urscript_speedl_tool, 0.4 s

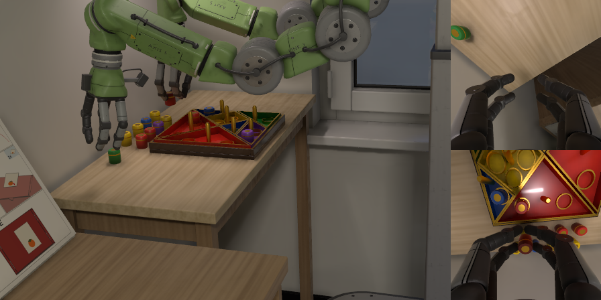R -157 507 1813, -5 100 3, -41 0 -91, 1, tips 18 -12 143, 18 5 142, -18 18 146, -18 -20 146. L -278 487 1432, -15 98 -9, 52 0 -86, 38, tips 18 27 147, 18 -27 146, -18 -27 146, -18 27 146. Base. Camera 1340, -2 34 94, 100 6 0

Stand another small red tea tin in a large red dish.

speedl(in_tool([0.151, 0.183, -0.007, 0.06, 0.01, 1.18]), a=5) # right
rq_move(253) # right
set_thumb([0.000, 0.000, 0.000]) # right
set_index([0.000, 0.000, 0.000]) # right
set_middle([0.000, 0.000, 0.000]) # right
set_ring([0.000, 0.000, 0.000]) # right
speedl(in_tool([0.000, 0.001, 0.000, 0.00, 0.00, 0.00]), a=5) # left
rq_move(178) # left
set_thumb([0.000, 0.000, 0.000]) # left
set_index([0.000, 0.000, 0.000]) # left
set_middle([0.000, 0.000, 0.000]) # left
set_ring([0.000, 0.000, 0.000]) # left
set_base([0.000, 0.000, 0.000])
